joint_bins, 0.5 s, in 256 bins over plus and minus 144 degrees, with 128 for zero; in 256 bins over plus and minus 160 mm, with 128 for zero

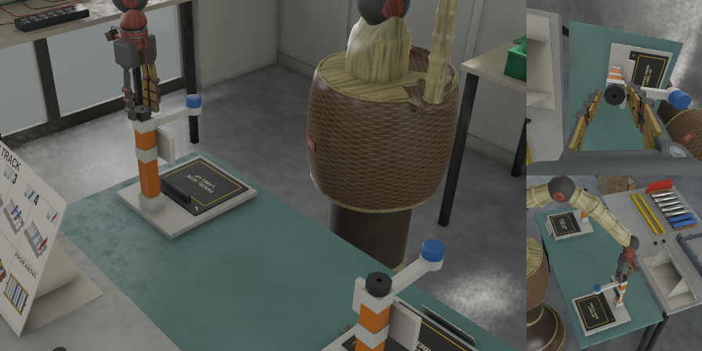R joints 3 20 31 83 0 45 -131, 639 -32 320, 0 0 -100, -79 -61 -1, 53. Torso joints 356. Base. Camera 757 1409 1050, -24 -80 -55, -96 28 1

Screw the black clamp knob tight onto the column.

128 128 128 128 128 128 117 59 128 128 128 128
